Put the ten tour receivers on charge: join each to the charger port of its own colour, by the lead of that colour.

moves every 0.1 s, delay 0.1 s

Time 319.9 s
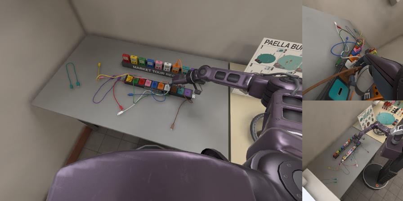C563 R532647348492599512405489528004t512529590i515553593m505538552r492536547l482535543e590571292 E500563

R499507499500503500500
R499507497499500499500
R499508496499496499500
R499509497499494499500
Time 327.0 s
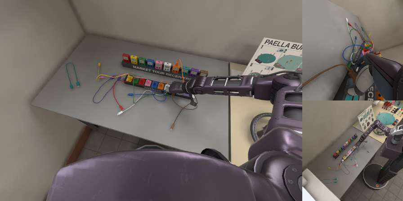C563 R530651339504596527403498525016t514519590i514559591m505536562r492534555l482533550e592567292 E500563

Ri501495500
Ri500495500
Rt500501500i500495500
Rt500501500i500495500
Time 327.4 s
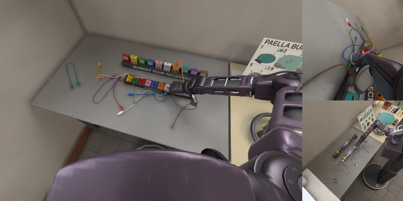C563 R530651339504596527403498525008t514524590i515554591m505536562r492534555l482533550e592567292 E500563

Ri500499500
Ri500497499
Rt501505498i501495497m500500498r500500498l500500498
Rt501507497i502492496m500500497
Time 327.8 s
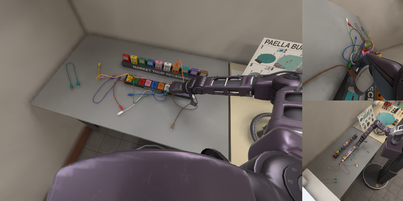C563 R530651339504596527403498525007t514524590i515552592m505536562r492534555l482533550e592567292 E500563

R499498500i501493497r500500497
R499495500m500500497l501500498
R499490499r500500498
R500484499m500500497r500500498l501500498
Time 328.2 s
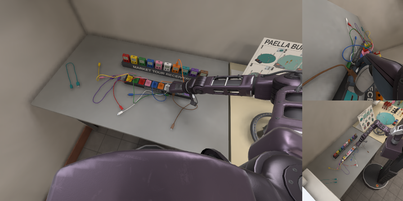C563 R530650339505596527403498524006t515525590i515551591m505536559r492534553l482533548e592567292 E500563

R499478499r500500498l500500498
R499473499
R498474499m500500498r500500498l500500498
R499484499
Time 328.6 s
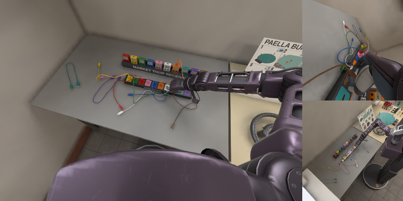C563 R530642339505596527403498525006t515525590i515551591m505536556r492533550l483533546e595562291 E500563

hold
Rm500501498r500501499l500501499
hold
R499499499t500507497
R495493493t501510496i502490495r499501499l500501499
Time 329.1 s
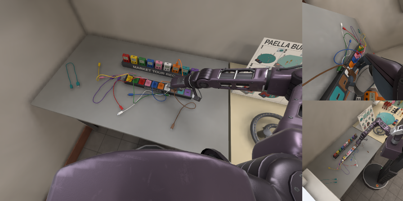C563 R531638339505596527403498525006t515525590i515551591m505537553r492534548l482534544e596560290 E500563

R489484486499500500500
R479478480497500501500
R470475480496501502500t501511495r500501499
R462477485496501502500
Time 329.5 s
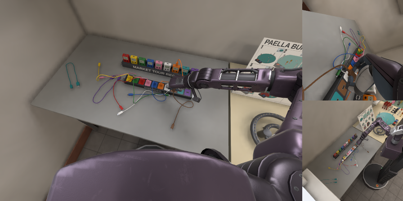C563 R527633335504597526403498525006t515525590i515550592m505537553r491535548l482535543e597559289 E500563

R457480490495501502500
R455483495495501503500
R454484499495501503500e473500525
R455486500496501503500e471498525
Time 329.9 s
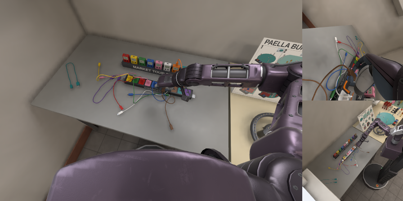C563 R511625330501598519404496526006t515525590i515551592m505537553r492536547l482535543e591561295 E500563

R456487500497500502500e471499523
R465490499498500501500
R475492500
R487496500
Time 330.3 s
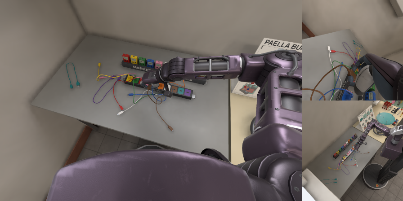C563 R495620330499599515404495527006t515525590i515551592m505537553r492536547l482535543e580561304 E500563

hold
R498499499
hold
hold
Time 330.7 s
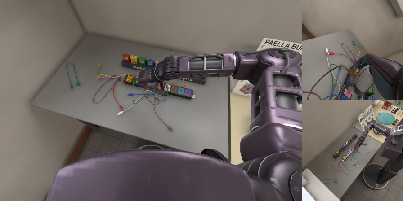C563 R491619331499599515404495527006t515525590i515551592m505537553r492536547l482535543e578561305 E500563

hold
hold
R500513494
R501526488
R507537484
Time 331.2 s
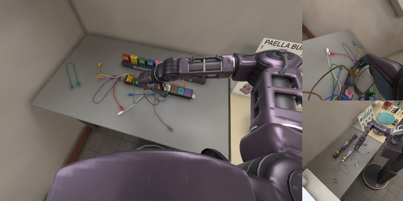C563 R492622330499599515404495527006t515525590i515551592m505537553r492536547l482535543e578562305 E500563

R515539484
R528534487
R539525492501500500500
R546514498502500499500
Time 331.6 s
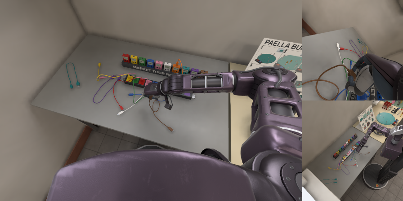C563 R500636324499599515404495527006t515525590i515551592m505537553r492536547l482535543e582571299 E500563

R548507503503500499500
R548502510504500499500e526478482
R547500516504500498500e520475487
R542498524504500498500e511472496
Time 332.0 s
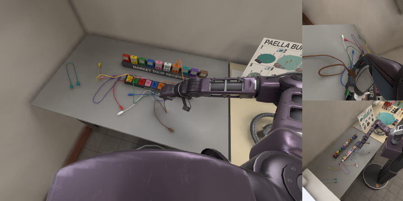C563 R521639328500598520404494527006t515525590i515551592m505537553r492536547l482535543e595564289 E500563

R537499529504500498500e502471505
R527500529504500499500e495475511
R518502526e490481514
R514503524502500499500
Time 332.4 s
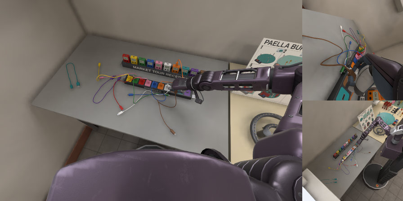C563 R532639337501597524404494526006t515525590i515551592m505537553r492536547l482535543e596556291 E500563

R512505526502501498500
R511510532
R510514533
R507516524
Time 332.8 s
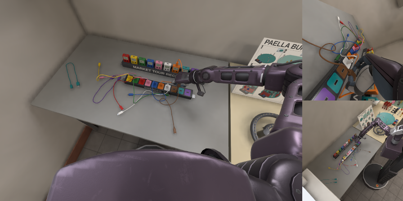C563 R538642349503597526404495527006t515525590i515551592m505537553r492536547l482535543e594559293 E500563

R503513513
R500507505
R499502501501500500500
hold
